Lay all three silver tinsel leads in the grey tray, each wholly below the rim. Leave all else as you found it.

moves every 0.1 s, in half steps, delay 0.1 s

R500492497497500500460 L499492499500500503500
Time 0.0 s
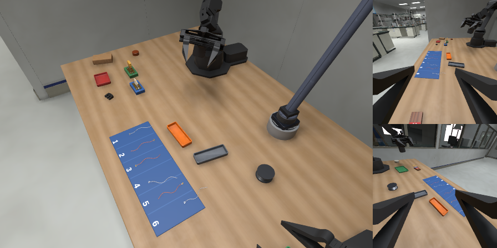C548 R505606411475535410403491523066 L537606284444528578582507557066

R485500493501506496460
R463514485509518489460
R438528479516528482500
R421538474517536478500
R415546471519540476500
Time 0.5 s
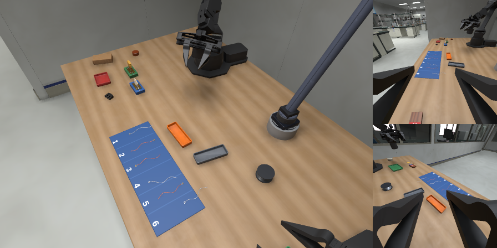C548 R500609409469541414405495532033 L537606284444528578582507557066

R414552469519540476500
R414556469519542479500
R411560469519542482500
R408562469517544483500
R404564468516544485500
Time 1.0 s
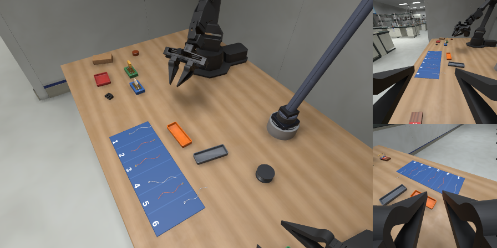C548 R484621404456558431418505557025 L537606284444528578582507557066

R403566466513546487500
R400568466511546489500
R400572466509548492500
R400576469507546493500
R407578471504544496500
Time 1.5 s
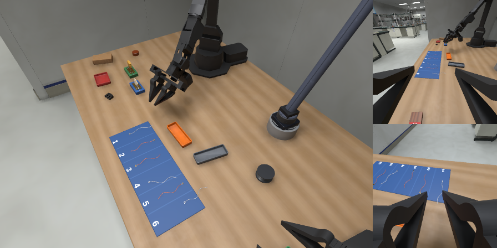C548 R466636399444568453440506580025 L537606284444528578582507557066

R417574472503536497500
R438556477501524499500
R458532483501514501500
R476512487
R486498491
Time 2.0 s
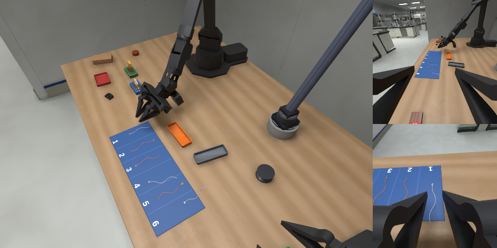C548 R455649395439571466457505590025 L537606284444528578582507557066

R490492493499502501500
hold
hold
R493492496499500501494
R493508493
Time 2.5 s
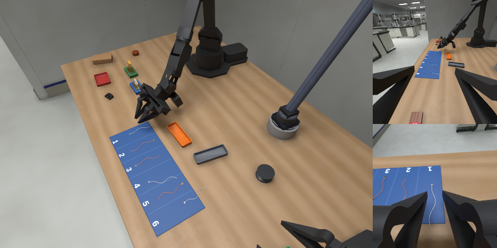C548 R454650395438572467457505590025 L537606284444528578582507557066

R494524489499498499500
R494536489
R493536487500498497500
R493530490
R494522491
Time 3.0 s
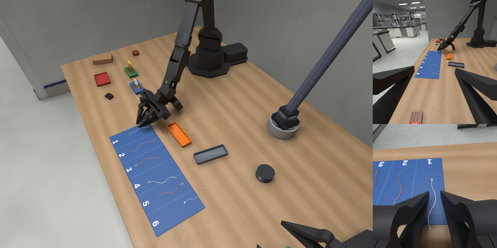C548 R454656394440573467457505590019 L537606284444528578582507557066

R494512491
hold
R496500493499498501490
hold
hold
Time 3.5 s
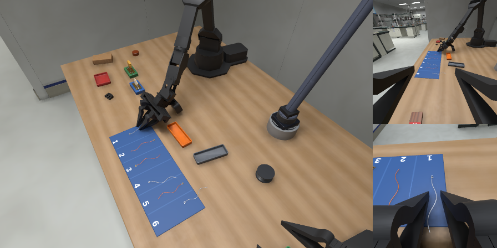C548 R453658394440573467457505590014 L537606284444528578582507557066

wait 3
R499494493
R497490491497500500500
R497488491497500500497
R497488491496500501500
hold
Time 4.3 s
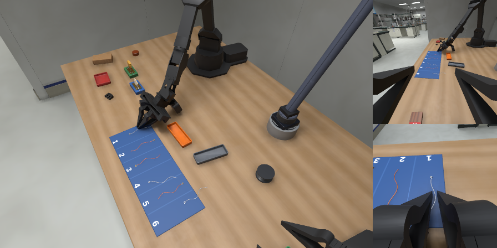C548 R453658394440573468457504590004 L537606284444528578582507557066

R500484489
R502460487493498504500
R507430485490498507500
R524400473486498511500
R544374462486500514500
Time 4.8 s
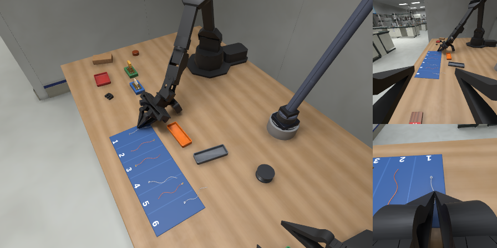C548 R453658394440573467457505590000 L537606284444528578582507557066

R574380453487502513500
R598398443491504508500
R614426436497508503500
R620450434503508497500
R624464435504510493500
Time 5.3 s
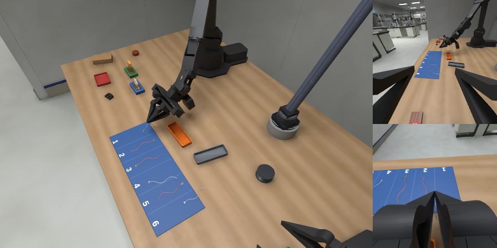C548 R467644387436569467458504591000 L537606284444528578582507557066

R625478436509510489500
R629486435510510485500
R631484434510512482500
R631484434509512477500
R629486435509512475500
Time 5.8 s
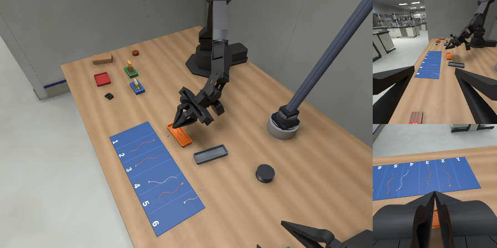C548 R490640375439576476465501594000 L537606284444528578582507557066

R620490442507510473500
R607494446507508476500
R590500454505506479500
R573502460504504482500
R547502471502504487500
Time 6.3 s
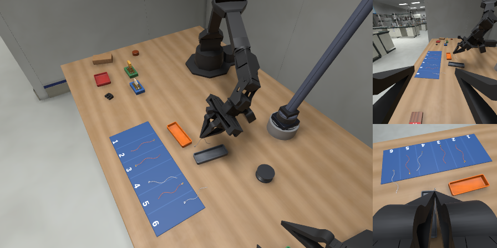C548 R512641365451586486472500596000 L537606284444528578582507557066

R527498479
hold
hold
hold
hold
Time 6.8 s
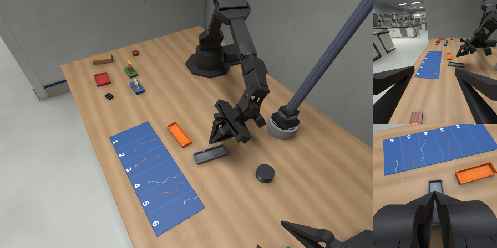C548 R518643362455589488473499596000 L537606284444528578582507557066

hold
hold
hold
hold
hold
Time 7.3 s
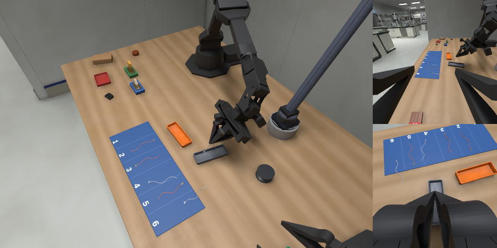C548 R518643362455589488473499596000 L537606284444528578582507557066

R523472503499496490500
R541458510500494480500
R559452518502490470500
R569446519500490463500
R569442516498490460500
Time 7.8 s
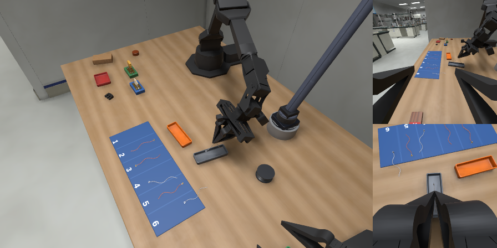C548 R522644364462592492471497596000 L537606284444528578582507557066

R563446516499490462500
R545450512498492472500
R527454507
hold
hold
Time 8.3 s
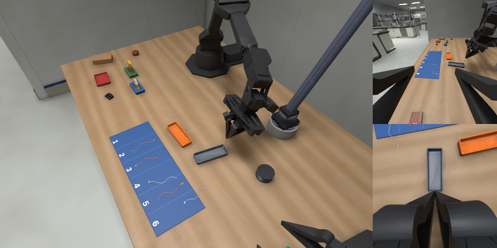C548 R533642367483598495465499594000 L537606284444528578582507557066

R500456497492500497500
hold
hold
hold
hold
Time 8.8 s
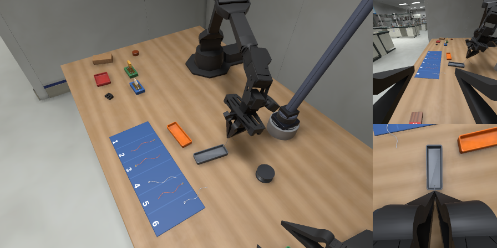C548 R534642367485599495465499594000 L537606284444528578582507557066

hold
R496456496
R479456493487506507500
R462456490484514513500
R451454489481518518500
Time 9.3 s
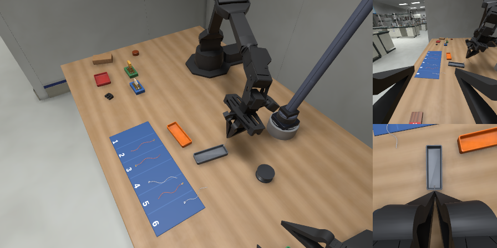C548 R533642367484599495465499594000 L537606284444528578582507557066

R451454489481518518500
R461452491483512514500
hold
hold
hold
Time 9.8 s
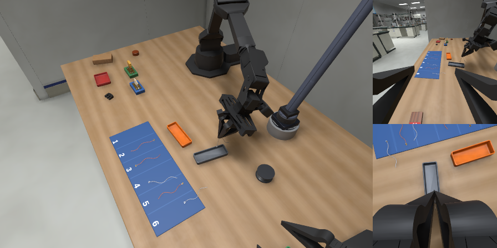C548 R526642367473596493474500597000 L537606284444528578582507557066

R494456494
hold
hold
hold
hold
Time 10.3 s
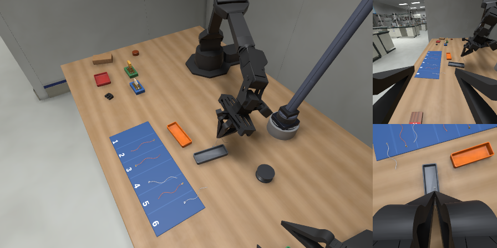C548 R525642367473596493475500597000 L537606284444528578582507557066

hold
hold
R490468487490500501500
R482482479493498504500
R471490467493496504500
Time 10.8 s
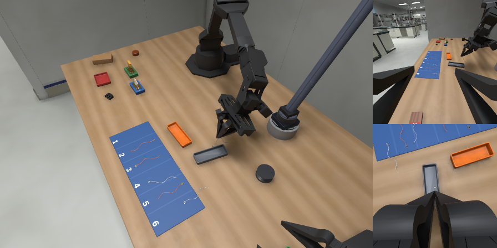C548 R525642366472596493475500597000 L537606284444528578582507557066

R462502459494494506500
R458514457494494506500
R459518461494496508500
R478524474493498510500
R497528489494498511500
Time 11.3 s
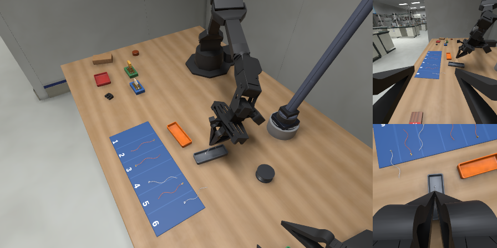C548 R519645361469595491472500596000 L537606284444528578582507557066

R506532497493500513500
R507538507494500514500
R503538511496500513500
R497534514497500511500
R494528511
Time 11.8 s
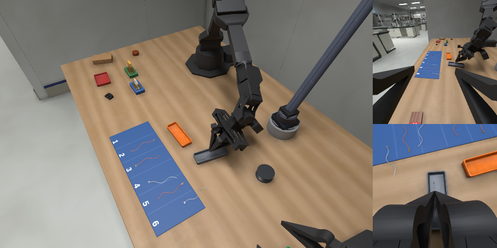C548 R519652362462592489473501596000 L537606284444528578582507557066

R494522506499500504508
R496512501
hold
hold
hold
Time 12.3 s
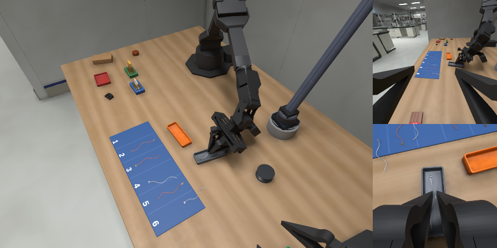C548 R518657363460591489473500596006 L537606284444528578582507557066

hold
hold
hold
hold
hold
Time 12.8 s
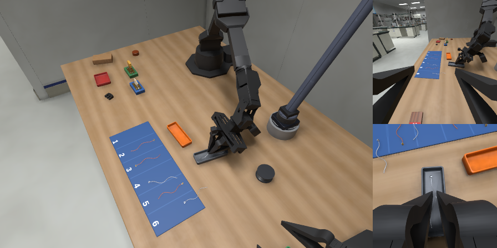C548 R518657363460591489473500596006 L537606284444528578582507557066

hold
hold
hold
hold
hold
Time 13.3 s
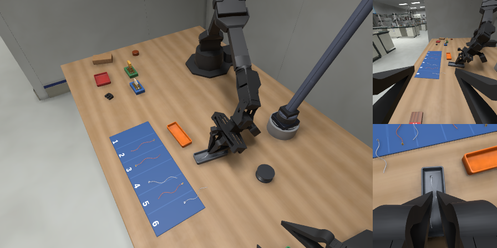C548 R518657363460591489473500596006 L537606284444528578582507557066

hold
hold
hold
hold
hold
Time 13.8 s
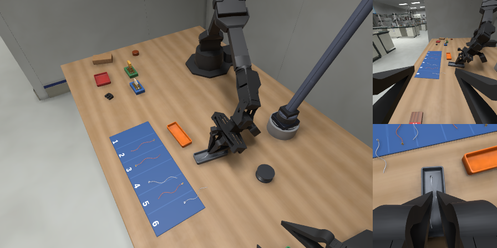C548 R518657363460591489473500596006 L537606284444528578582507557066

hold
hold
hold
hold
hold
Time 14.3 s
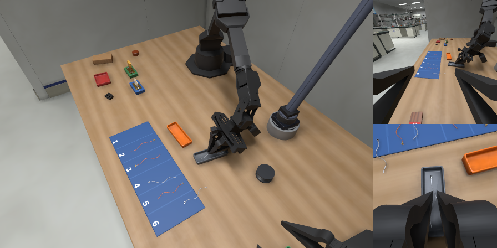C548 R518657363460591489473499596006 L537606284444528578582507557066

hold
hold
hold
hold
hold
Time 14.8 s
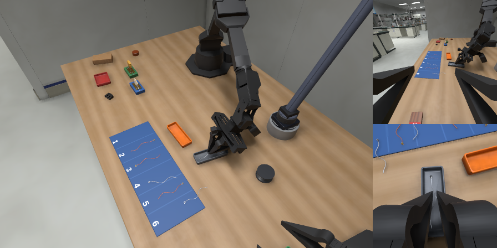C548 R518657363460591489473499596006 L537606284444528578582507557066

hold
hold
R500472492494500500500
R502448487492498500500
R499420476490496501500
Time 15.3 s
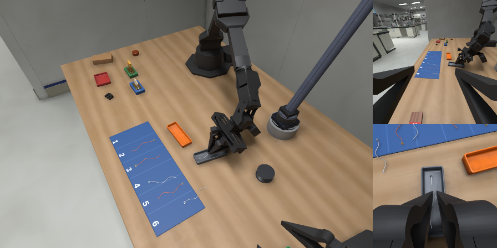C548 R518657363460591489473499596006 L537606284444528578582507557066

R495396460486492503518
R484400429483482505500
R473418401481474510500
R460440379480466514500
R452474371481464518500
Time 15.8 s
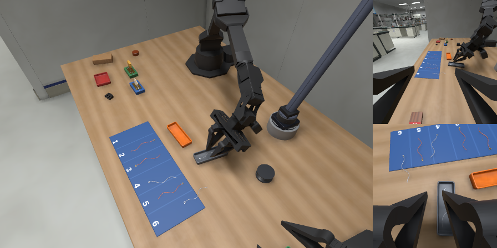C548 R516646354458589481462503593024 L537606284444528578582507557066

R451496369481464521500
R452504371481466521500
R458512388483470520500
R463516408484476515500
R472510437
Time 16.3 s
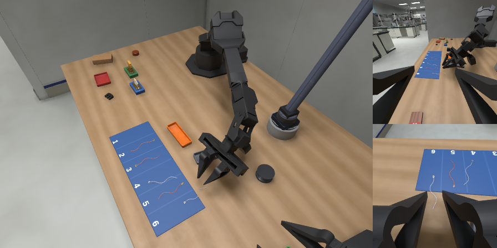C548 R508649331454581463442504581024 L537606284444528578582507557066

R482500462
R489490477
hold
hold
hold
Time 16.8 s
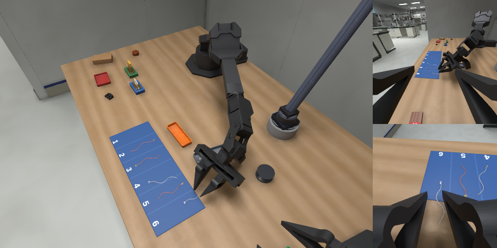C548 R505653326454579460438504579024 L537606284444528578582507557066

R492492491494500500492
R489508491496500499500
R486518491
R487524493499502499500
R490520493
R493514490
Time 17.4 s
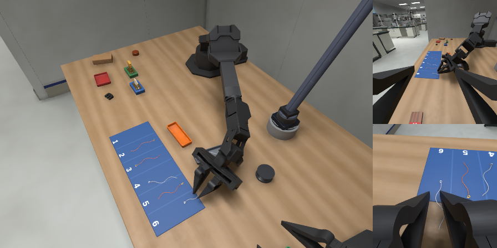C548 R504657326454579460438504579016 L537606284444528578582507557066

R494500489494500500492
hold
hold
hold
hold
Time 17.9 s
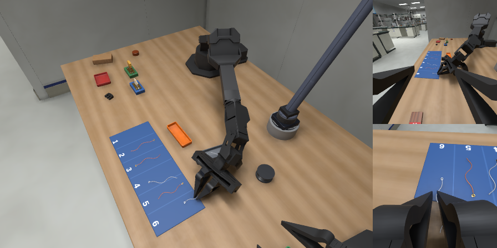C548 R504659325455579459438505579007 L537606284444528578582507557066

R493496496497502500500
hold
hold
R494490494
R494484491496500501497
R494482491
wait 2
R497478491
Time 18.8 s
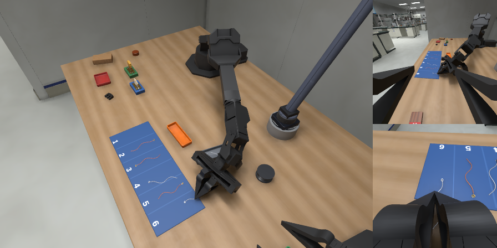C548 R504659325454579459438505579000 L537606284444528578582507557066

R497452491494500500500
R500420494492500500500
R508386509492504497500
R518350524490510493500
R533332554493518490500
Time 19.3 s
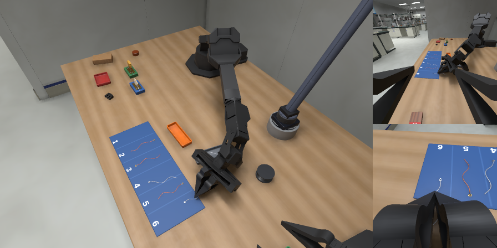C548 R504657326455580461439504579000 L537606284444528578582507557066

R547340585496526484500
R554370612502532482500
R555398628504536482500
R551422626504536484500
R547440617504532487500
